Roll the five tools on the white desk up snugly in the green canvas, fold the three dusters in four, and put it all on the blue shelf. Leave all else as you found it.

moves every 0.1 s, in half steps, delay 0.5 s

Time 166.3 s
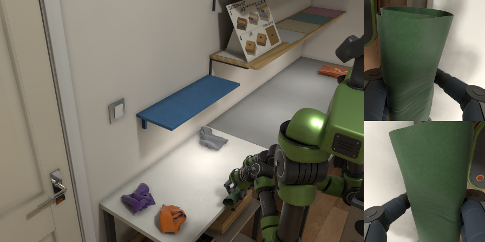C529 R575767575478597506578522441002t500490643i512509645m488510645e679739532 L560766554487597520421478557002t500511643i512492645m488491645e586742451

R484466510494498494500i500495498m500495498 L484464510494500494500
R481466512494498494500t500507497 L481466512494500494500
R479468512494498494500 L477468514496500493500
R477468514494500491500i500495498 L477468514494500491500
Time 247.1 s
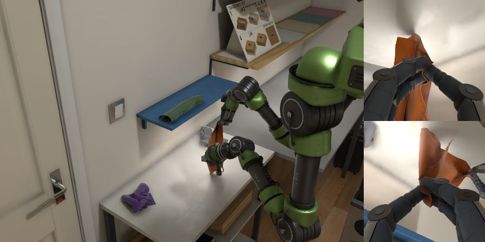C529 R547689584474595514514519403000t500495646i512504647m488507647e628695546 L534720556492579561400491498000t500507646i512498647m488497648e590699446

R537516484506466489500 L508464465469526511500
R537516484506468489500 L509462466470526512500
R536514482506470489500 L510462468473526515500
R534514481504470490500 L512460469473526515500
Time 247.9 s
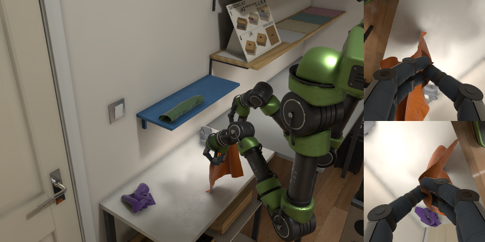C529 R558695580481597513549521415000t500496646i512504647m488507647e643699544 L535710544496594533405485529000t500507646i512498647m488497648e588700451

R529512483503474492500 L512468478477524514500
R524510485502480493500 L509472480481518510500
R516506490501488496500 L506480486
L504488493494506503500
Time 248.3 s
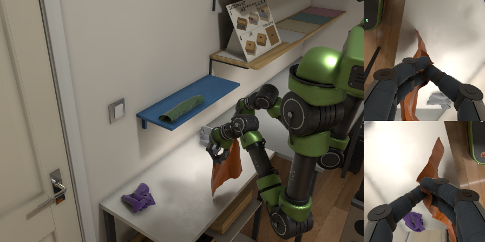C529 R563697577485598512563519425000t500496646i512504647m488507647e649699542 L537704539491597521412483544000t500507646i512499647m488497648e586700454

hold
R503500497
hold
L503500497
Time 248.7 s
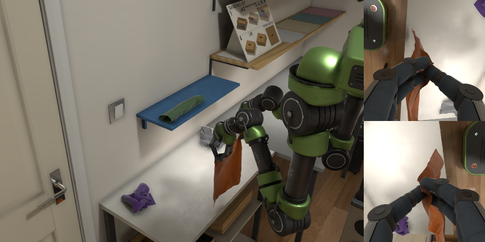C529 R567699575487598512572517433000t500496646i512504647m488507647e653700541 L538700536487598511419483556000t500507646i512499647m488497648e585700456

hold
hold
hold
hold
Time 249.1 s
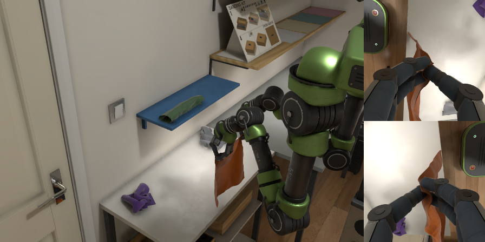C529 R567699575488599512573517434000t500496646i512504647m488507647e654700541 L538699536486599510419483557000t500507646i512499647m488497648e585700457

hold
hold
hold
L501498499
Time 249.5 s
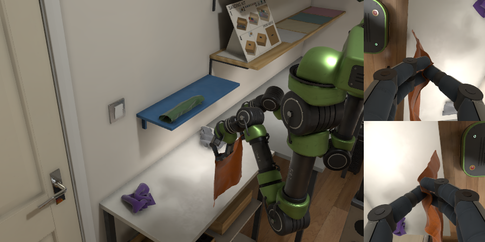C529 R567699575488599512573517434000t500496646i512504647m488507647e654700541 L538699536486599510419483557000t500507646i512499647m488497648e585700456

hold
hold
hold
hold
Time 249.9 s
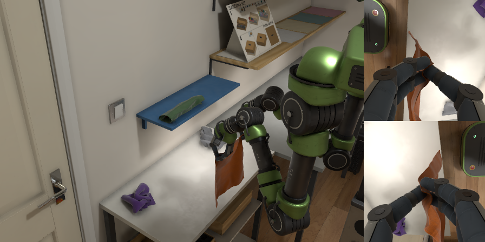C529 R567699575488599512573517434000t500496646i512504647m488507647e654700541 L538699536486599510419483557000t500507646i512499647m488497648e585700456

hold
hold
R504512501 L500514497
R504528504 L499530496
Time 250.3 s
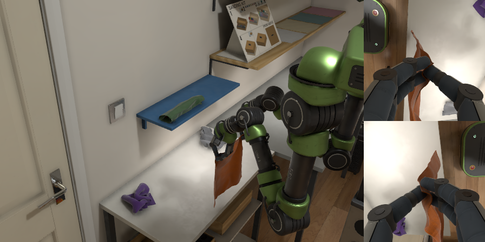C529 R567699575488599512573517434000t500496646i512504647m488507647e654700541 L538699536486599510419483557000t500507646i512499647m488497648e585700456

R503544509 L493544496
R497552511 L489550500
R490554515503500503500 L480554505501500504500
R478556521504500504500 L474556514503500506500
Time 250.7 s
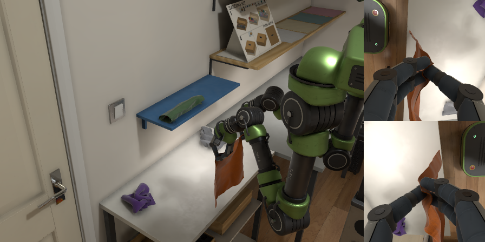C529 R567699575488599512573517434000t500496646i512504647m488507647e654700541 L538699536486599510419483557000t500507646i512499647m488497648e585700456

R470552526506500506500 L466554522504500507500
R464552529506498506500 L461550526506500506500
R458548532506498506500 L457548530506500506500
R457546533504500507500 L456546532506500506500
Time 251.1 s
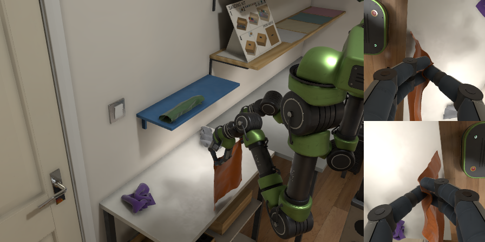C529 R567707577488599512573517434000t500496646i512504647m488507647e658700540 L537707536486599510419483557000t500507646i512499647m488497648e587700452

R457544533504500507500 L457546533504500507500
R456544535504500507500 L457544533504500507500
R454544533506500506500 L456544535504500507500
R454546533506500506500 L456544535506500506500
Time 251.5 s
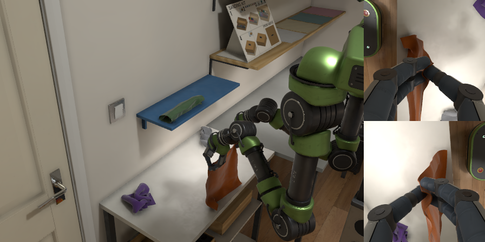C529 R562715581485598515573521435000t500496646i512504647m488507647e658700540 L530715540483598512420479556000t500507646i512499647m488497648e588700452

R457546533507500507500 L456546535506500506500
R457546533507500507500 L456546532506500509500
R458548532507500507500 L457548530506500509500
R458548532506500506500 L458548532506500509500
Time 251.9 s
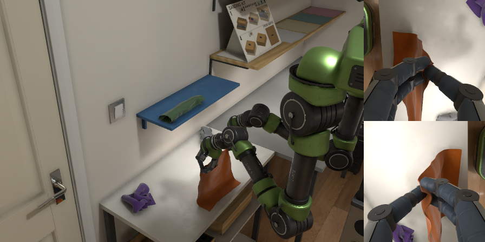C529 R554722587482597517572524435000t500496646i512504647m488507647e655700541 L523722545480597514421476556000t500507646i512499647m488497648e586700455

R458548532506500506500 L458548532506500506500
R458550532506500506500 L458548532506500506500
R458550532507500507500 L458550532506500506500
R458550532506500509500 L458550532506500509500
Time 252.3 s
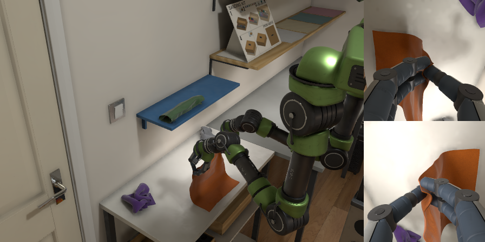C529 R547730592479596520571529436000t500496646i512504647m488507647e651700542 L516730550477596516422471555000t500507646i512499647m488497648e584700458

R460550530507500507500 L460550530506500509500
R460548530506500509500 L460550530506500509500
R461548529507500507500 L461548529506500509500
R463544528 L464546526504500507500
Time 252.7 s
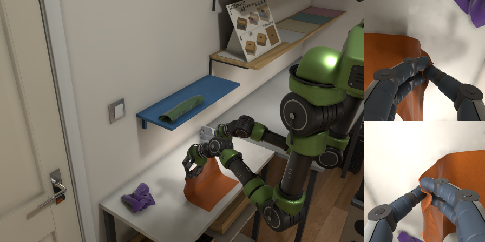C529 R540737597476595522570533437000t500496645i512504647m488507647e647699544 L509738556474595519423468554000t500507646i512499647m488497648e582700462

R467540524506498506500 L468540525506500506500
R473534521 L474534519504500504500
R484522512 L483522514
R491510506
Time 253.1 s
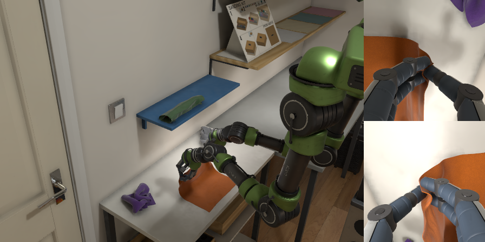C529 R533745602473593525569537438000t500496645i512504647m488507647e642698546 L502746561470593521424463553000t500507646i512499647m488497648e579699466

hold
hold
hold
hold
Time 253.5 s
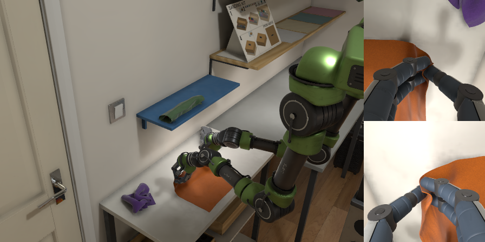C529 R528751606470592527569540439000t500496645i512504647m488507647e637697548 L498752564467592523425460552000t500507646i512499647m488497648e576698470

hold
L500498500
hold
hold
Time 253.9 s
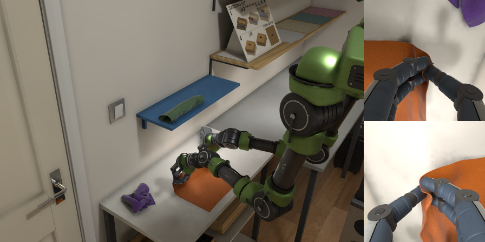C529 R528752606470591527568541439000t500496645i512504647m488507647e637697548 L497752565467591524425460552000t500507646i512499647m488497648e576698470

hold
R511492495 L507490490
R520484489499500499500 L517482483499500499500
R533478482 L527476474497500497500
R540472478497500497500 L534474469
R544472474497500497500 L539474465496500496500
R547474471496500496500 L542476462
R550480468 L546480461
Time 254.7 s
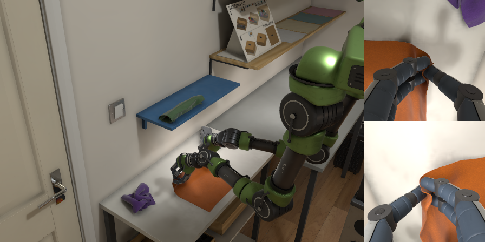C529 R529751606470592527569540439000t500496645i512504647m488507647e638698548 L498751564467592523425460552000t500507646i512499647m488497648e577698470

R551486464 L550486460497500497500
R553494463497500497500 L550492460
R552498461 L550498460499500496500
R552506461 L552506461
